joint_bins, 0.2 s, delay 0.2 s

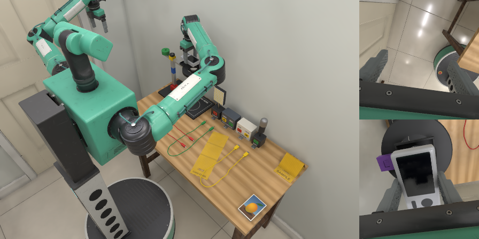R joints 99 2 -91 62 -81 93 -25, 669 73 334, -1 2 -100, -100 7 1, 57. L joints 99 85 -77 90 90 -112 12, 472 640 401, 0 2 -100, 12 -99 -2, 100. Torso joints 660. Base. Camera -213 -778 1158, 46 51 -73, 71 -71 -4

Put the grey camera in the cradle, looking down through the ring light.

128 129 128 131 127 126 131 110 128 128 128 128 128 128 128 231 128 128 128 128
